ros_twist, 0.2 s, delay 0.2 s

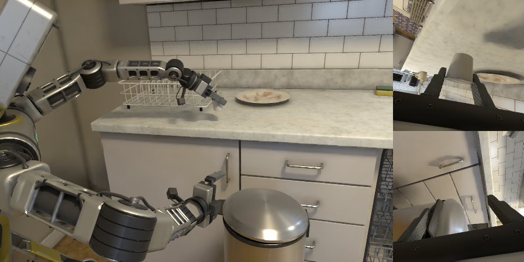R 552 -197 809, 84 51 -20, 20 5 98, 110. L 740 73 1004, 76 -21 -61, 26 97 -1, 48. Camera 129 -885 1322, 43 83 -36, 87 -48 -5

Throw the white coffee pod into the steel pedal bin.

right_twist: {linear: {x: 0.079, y: -0.066, z: 0.206}, angular: {x: 0.39, y: 0.48, z: 0.01}}
right_gripper: {position: 0.110}
left_twist: {linear: {x: -0.085, y: -0.212, z: -0.037}, angular: {x: -0.08, y: -0.13, z: -0.45}}
left_gripper: {position: 0.043}
